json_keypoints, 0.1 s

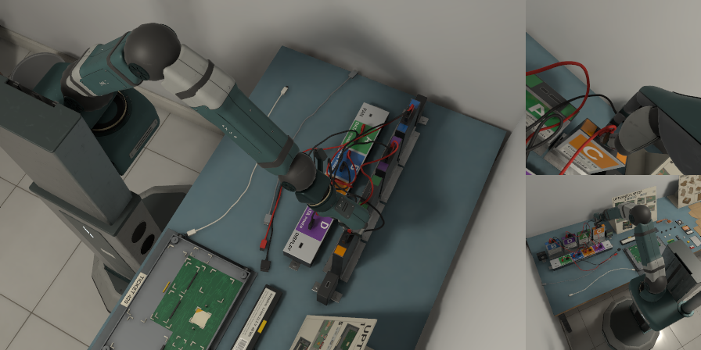R 100 -631 176, 2 -3 -100, 2 -100 3, 0, tips 15 36 124, 16 54 125, 6 45 63. Base. Camera -376 -782 1431, 35 28 -89, 49 -87 -7
{"arm": {"points": [97.9, -626.5, 295.9, 99.7, -620.6, 175.6, 100.0, -640.6, 176.3], "thumb": [15.0, 36.1, 123.8], "index": [16.3, 53.6, 125.1], "middle": [6.5, 44.7, 63.0]}, "base": [0.0, 0.0, 0.000]}

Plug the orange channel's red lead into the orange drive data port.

{"arm": {"points": [97.8, -627.6, 297.8, 99.5, -621.5, 177.5, 99.9, -641.9, 178.2], "thumb": [16.3, 48.4, 119.9], "index": [18.4, 40.2, 119.4], "middle": [6.4, 44.7, 62.8]}, "base": [-0.1, 0.0, 0.000]}
